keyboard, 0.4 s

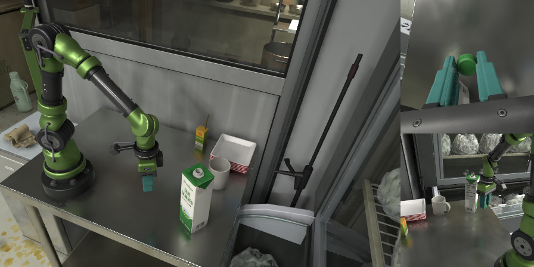R -110 649 594, 0 100 0, -21 0 98, 26. Camera 782, 5 60 80, 100 -8 0

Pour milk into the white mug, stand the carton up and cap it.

> d33 r61 s8 q29 x8
